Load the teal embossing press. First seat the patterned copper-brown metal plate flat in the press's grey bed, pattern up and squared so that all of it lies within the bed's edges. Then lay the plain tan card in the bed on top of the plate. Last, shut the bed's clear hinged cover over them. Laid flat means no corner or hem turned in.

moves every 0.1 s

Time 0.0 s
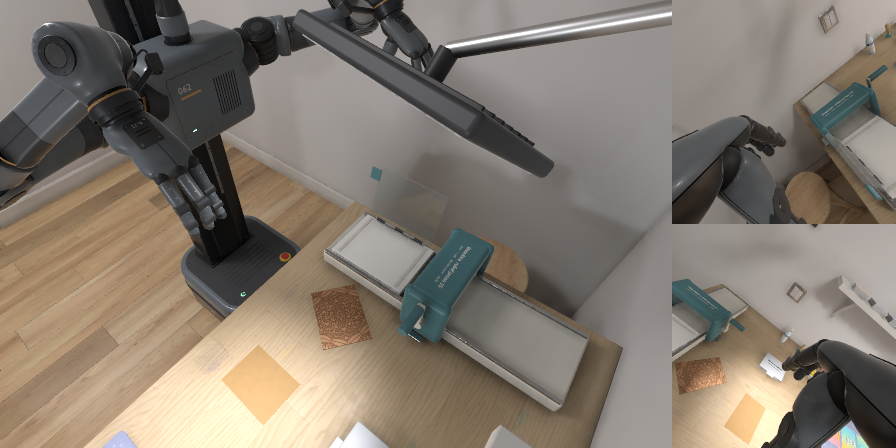C548 R442600354500600500577500436096t517487622i529606624m506607625r482607621e350606372 L533603446500600499423500563096t517513622i529394623m506393625r482393621e514603540

hold
R500498500 L500498500
R500492500e500492500 L500492500e500492500
R500484500e499484500 L500484500e500484500
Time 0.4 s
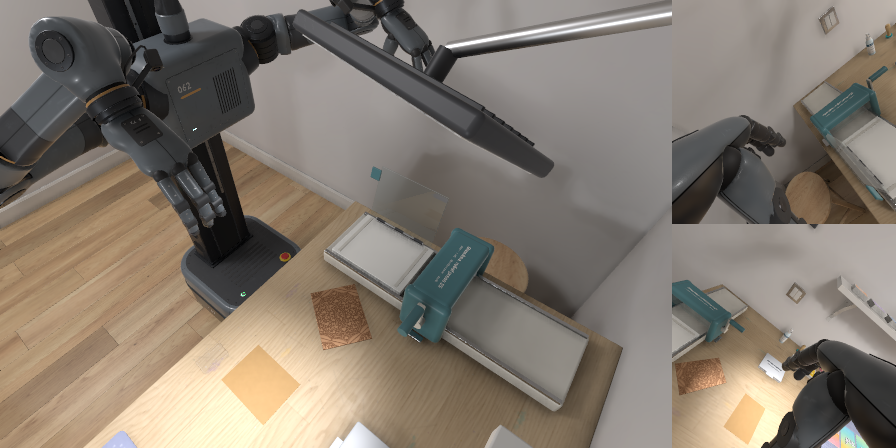C548 R443598354500600501577500436096t517487622i529606624m506607625r482607621e350605372 L533601446500600499423500563096t517513622i529394623m506393625r482393621e514602540

R499477500e500478500 L499477501e500478500
R499473501e503477499 L499473501e500476498
R500474501e503477499 L500474500e500477498
R501478500e500478500 L501478500e500478499
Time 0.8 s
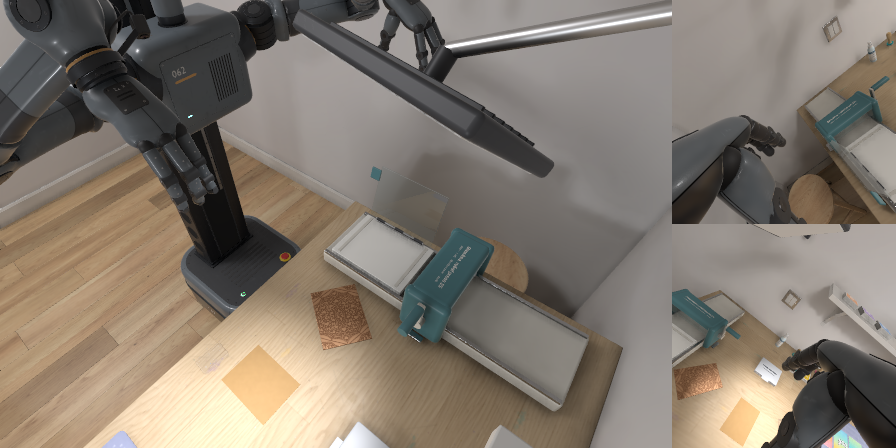C548 R442587354500600500577500436096t517487622i529606624m506607625r482607621e351595372 L533590446500600499423500563096t517513622i529394623m506393625r482393621e514592539

R500480500e499479500 L500480500e500479500
R500478500e500478500 L500478500e500478500
R500477500e500478500 L500477500e500477500
R500478500e500478500 L500478500e500478501
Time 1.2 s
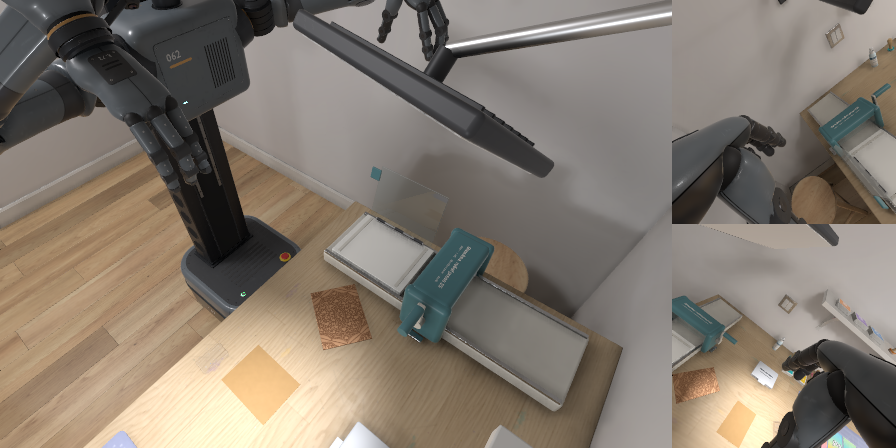C548 R442577354500600500577500436096t517487622i529606624m506607625r482607621e351585372 L533580446500600499423500563096t517513622i529394623m506393625r482393621e514582539

R500482500e497479501 L500482500e500479502
R500488500e496483501 L500488500e500484503
hold
hold
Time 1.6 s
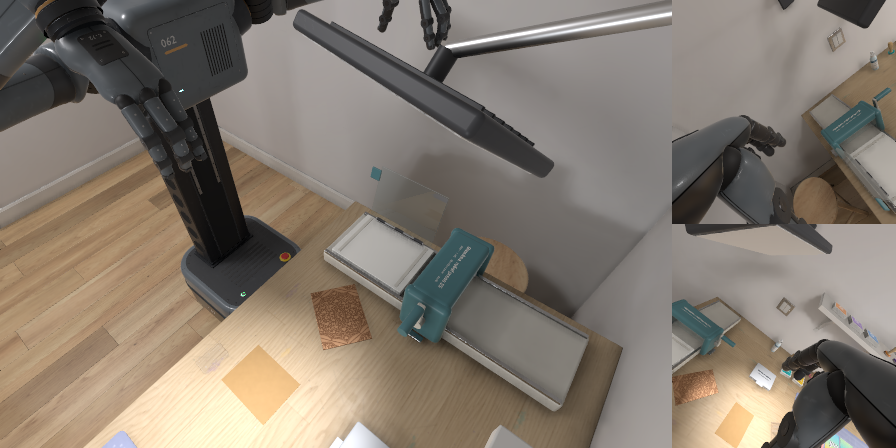C548 R442573354500600500577500436096t517487622i529606623m506607625r482607621e350579372 L533576446500600499423500563096t517513622i529394623m506393625r482393621e514576540

L500500500
hold
hold
R508514500
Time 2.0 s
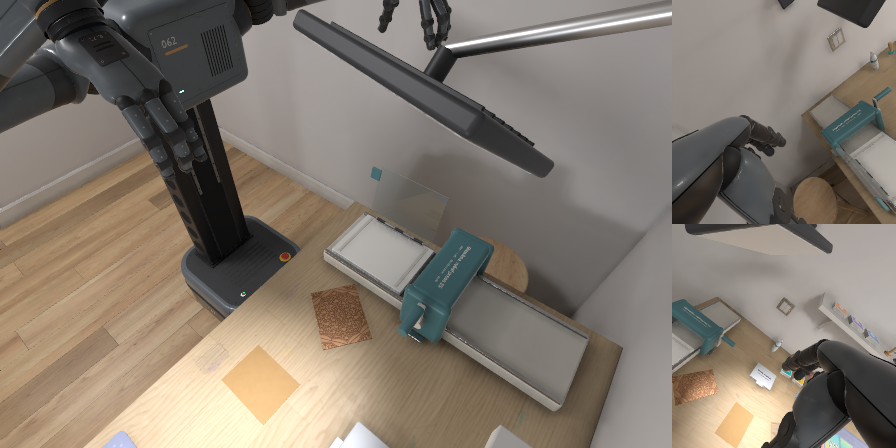C548 R443574354500600500577500436096t517487622i529606623m506607625r482607621e350579372 L533576446500600499423500563096t517513622i529394623m506393625r482393621e514576540

R517529499
R524541499501500501500
R528546498
R529548498
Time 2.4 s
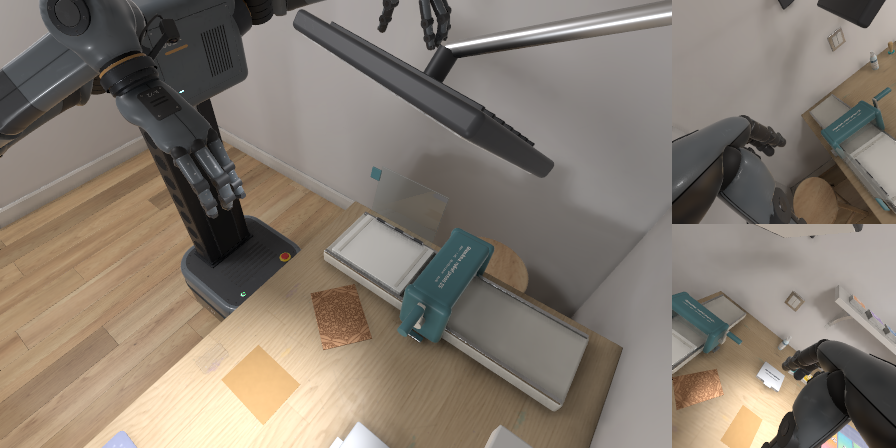C548 R453592353499600501577502436096t517487622i529606623m506607625r482607621e354585371 L533576446500600499423500563096t517513622i529394623m506393625r482393621e514576540

R528548499500500501500
R527548499
R528548498501500500500
R528549498501500500500
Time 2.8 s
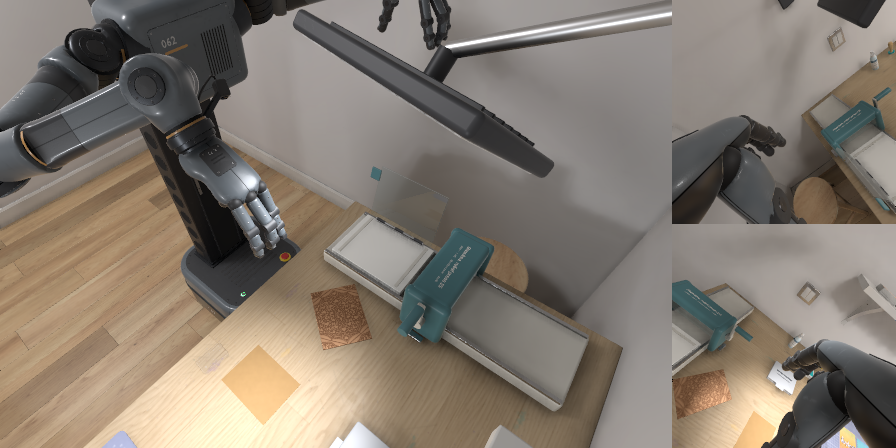C548 R465612353497600503577504436096t517487622i529606623m506607625r482607621e361594370 L533576446500600499423500563096t517513622i529394623m506393625r482393621e514576540

R528548498
R528548498500500500500
R528548498
R528548498500500501500
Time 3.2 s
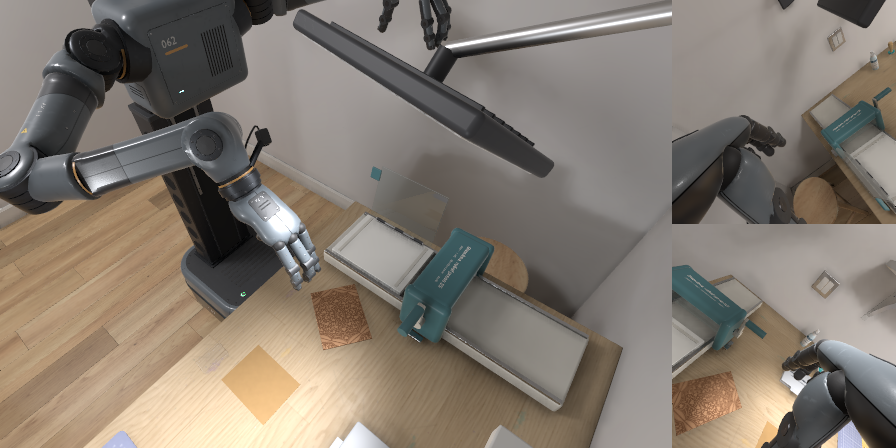C548 R477633352496600503577505437096t517487622i529606623m506607625r482607621e370604370 L533576446500600499423500563096t517513622i529394623m506393625r482393621e514576540

R528548498501500501500
R528548498
R528548498e524517507
R528547498500500500500
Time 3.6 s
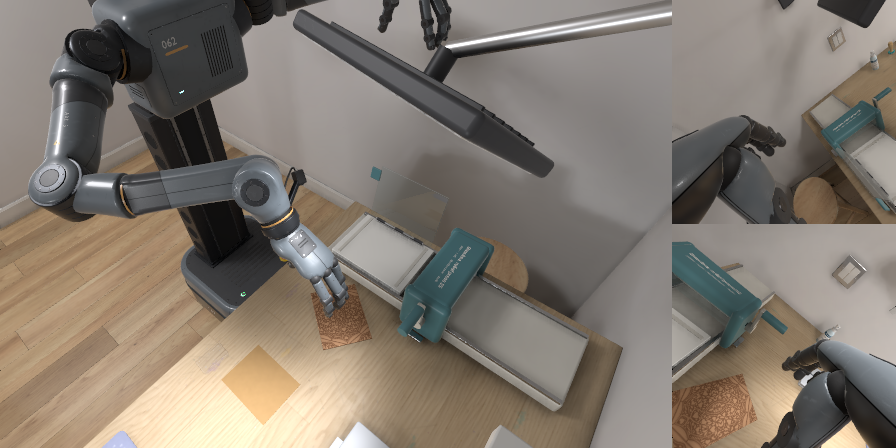C548 R489654351495600504577507437096t517487622i529606623m506607625r482607621e381612373 L533576446500600499423500563096t517513622i529394623m506393625r482393621e514576540

R528547497
R528548498500501500500
R528548498500501500500
R527547498500500500500
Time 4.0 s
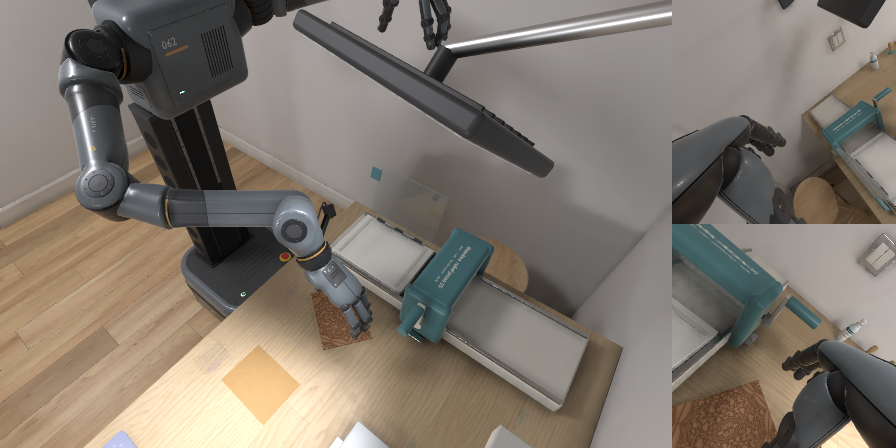C548 R501675350493600505577509437096t517487622i529606623m506607625r482607621e394619379 L533576446500600499423500563096t517513622i529394623m506393625r482393621e514576540

R523545497500500500500
R516541498
R507534499
R502525499
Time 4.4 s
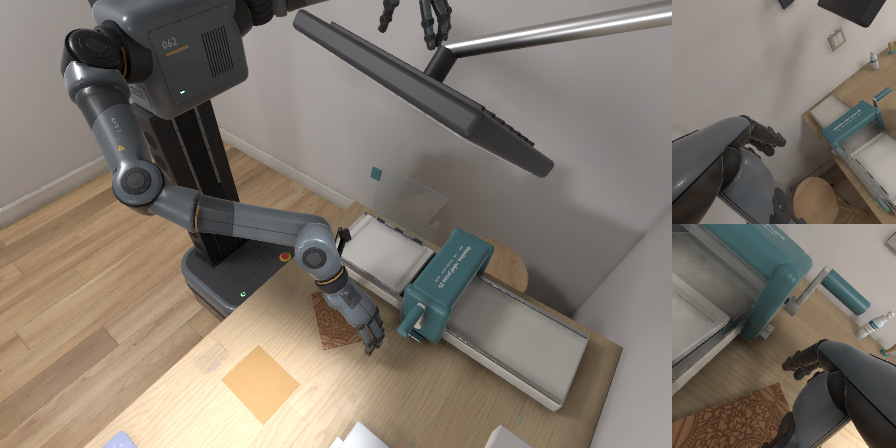C548 R507691350493600506577509437096t517487622i529606623m506607625r482607621e405624386 L533576446500600499423500563096t517513622i529394623m506393625r482393621e514576540

R500518498
R499510499
hold
R499503500
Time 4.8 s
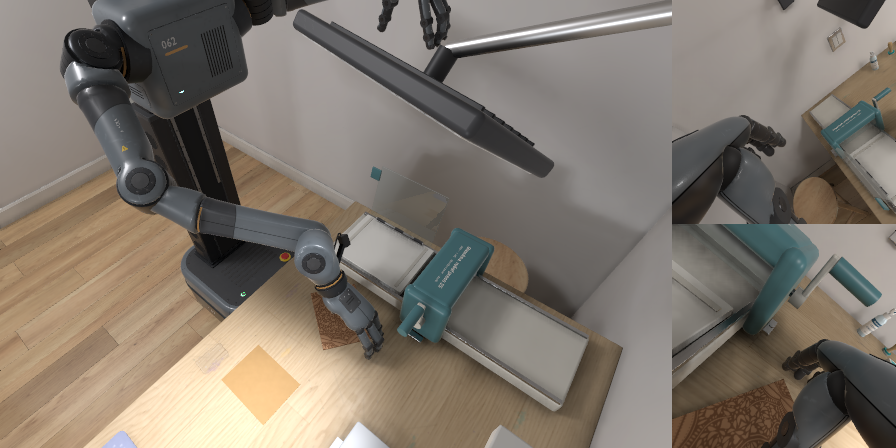C548 R507694350494600505577508437096t517487622i529606623m506607624r482607621e406625388 L533576446500600499423500563096t517513622i529394623m506393625r482393621e514576540

hold
R498503500
R492503506e490500494
R484503512
R478503515
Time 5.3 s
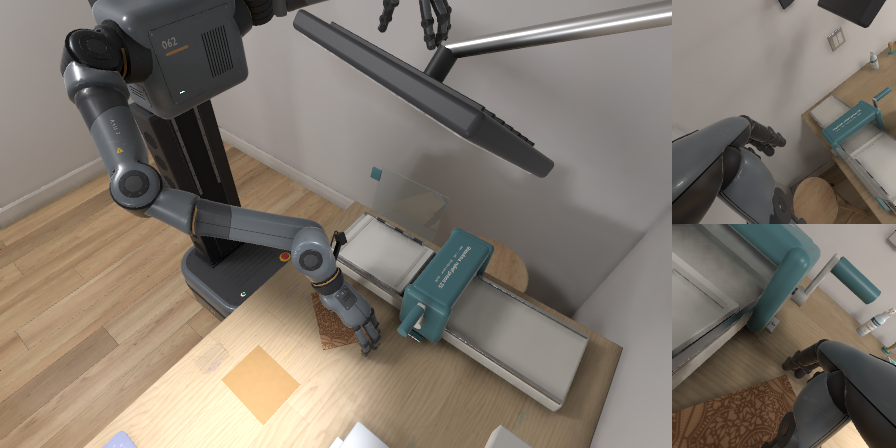C548 R504694352494600504577507437096t517487622i529606623m506610624r482607621e401626386 L533576446500600499423500563096t517513622i529394623m506393625r482393621e514576540

R475503516
R474503517m500496501
R474503518
R474503518m500495502
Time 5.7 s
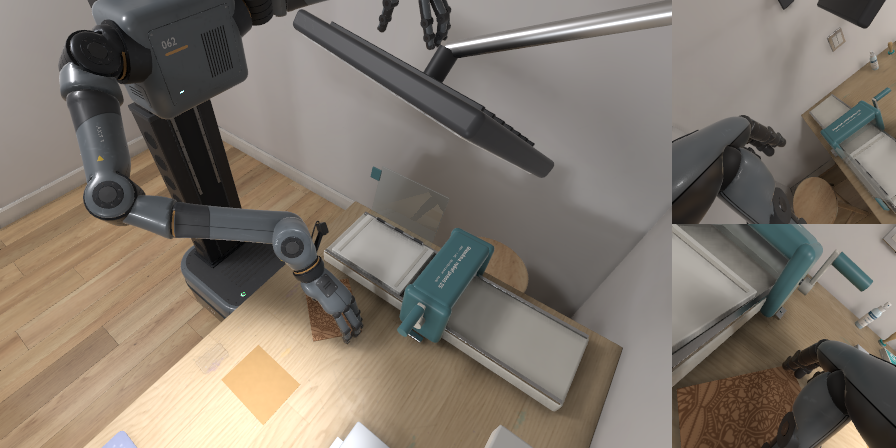C548 R495694359495600504577507437096t517487622i529607623m506609624r482607621e389629383 L533576446500600499423500563096t517513622i529394623m506393625r482393621e514576540

R473503518m500495502
R474503517i500498501m500495502
R475503516m500494501
R479503513
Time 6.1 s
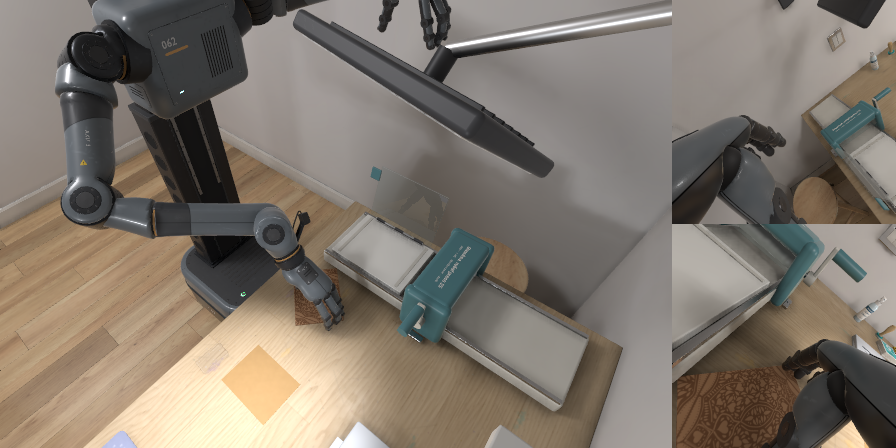C548 R484694367495600504577506437096t517487622i529606623m506609625r482607621e378631383 L533576446500600499423500563096t517513622i529394623m506393625r482393621e514576540

R484504510m500494501e487498498
R490504506
hold
hold
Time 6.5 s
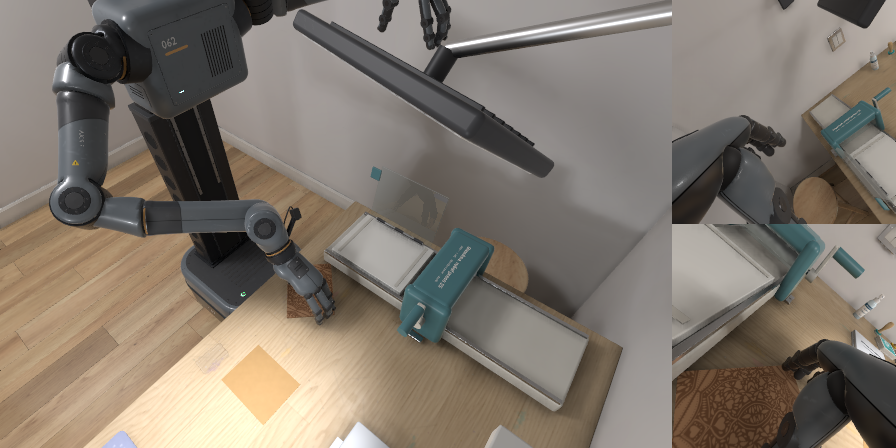C548 R481694369495600504577506437096t517487622i529606624m506608625r482607621e374631382 L533576446500600499423500563096t517513622i529394623m506393625r482393621e514576540

hold
R501500499501501502500m500494501
R503497496501503503500
R505497495501504502500i500501500
R505498495500505502500m500499500
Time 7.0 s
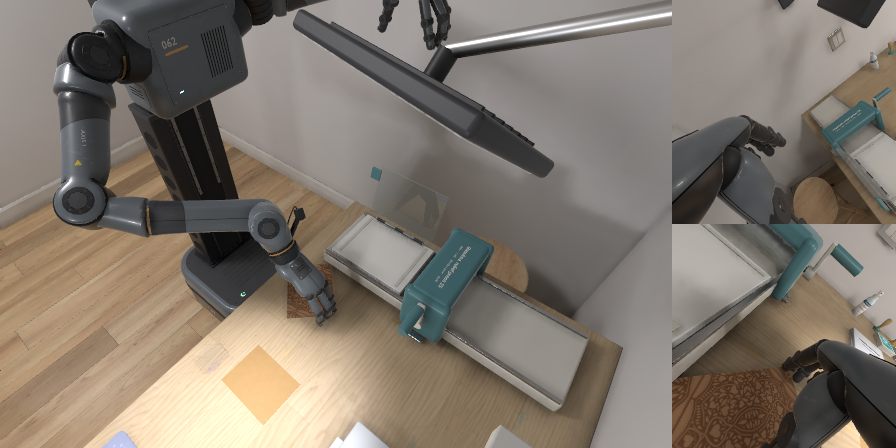C548 R482693368493600505575508434096t517487622i529606624m506602625r482607621e376631382 L533576446500600499423500563096t517513622i529394623m506393625r482393621e514576540

R505499496499506502500m500504499
R506499496498506501500m500505499
R505500496498506501500
R504500496499505501500
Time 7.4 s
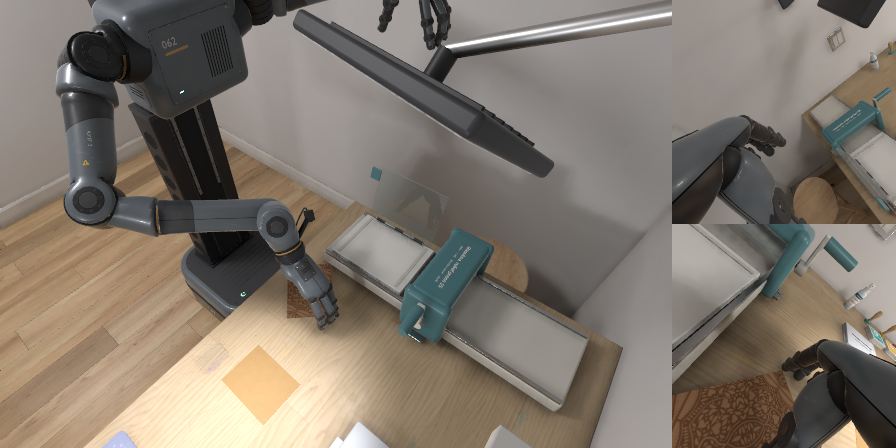C548 R484693366491600504568509428096t517487622i529605624m506607625r482607621e381631383 L533576446500600499423500563096t517513622i529394623m506393625r482393621e514576540

R503503497499504501500
R502505499
R496505505
R489504512
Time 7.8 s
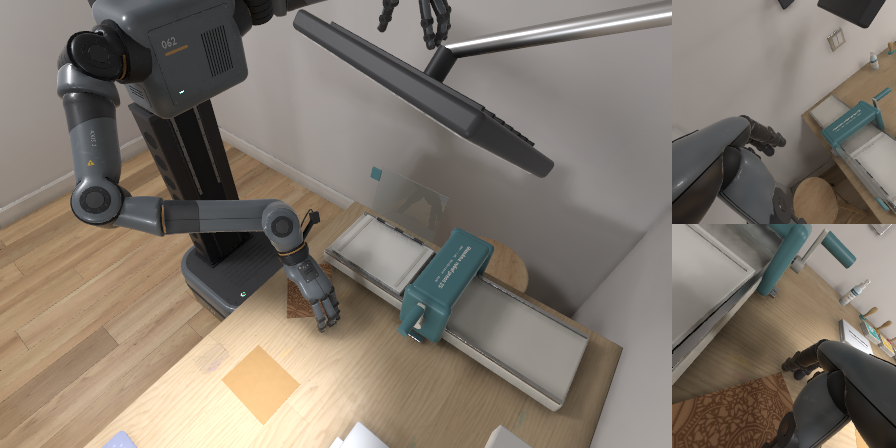C548 R484694366491600503566508425096t517487622i529605624m506609624r482607621e382632384 L533576446500600499423500563096t517513622i529394623m506393625r482393621e514576540

R485503517
R483503519m500497501
R483503519501499501500
R483503519501498502500m500496501e486500499
